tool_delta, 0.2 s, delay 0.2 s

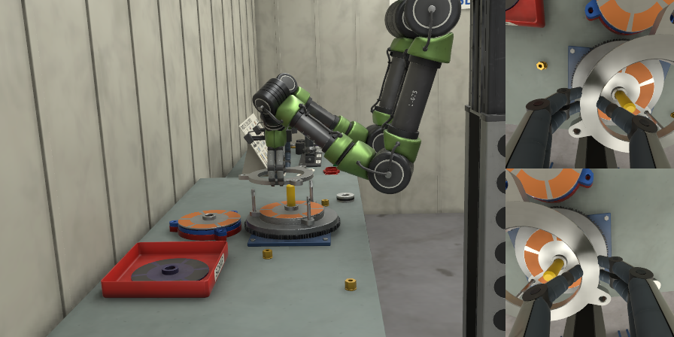R 70 354 1693, 0 100 3, 14 -3 99, 16, tips 0 -16 143, 12 17 147, -12 17 146. L 47 353 1539, -1 100 -3, 14 3 99, 16, tips 0 16 143, 12 -17 146, -12 -17 146. Base. Camera 519, -1 20 98, 100 6 0

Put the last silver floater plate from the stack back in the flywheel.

R473500519500499500485t500530483i500470484m500473486 L472500519500499499485t500471485i500526487m500527487 B500500500
